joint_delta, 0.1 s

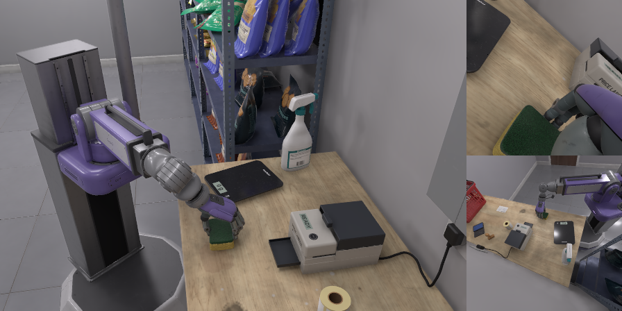R joints 11 97 28 33 -80 -64, 602 1 892, 0 0 -100, 61 79 0, 50, tips 15 14 122, 21 80 123, 4 78 123, -13 75 120, -28 75 107. Torso joints 533. Camera 1170 -554 1632, -58 61 -54, 73 69 -1

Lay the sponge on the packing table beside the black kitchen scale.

R497510484503482491485t500504500i500498500m500499500r500499500l500500500
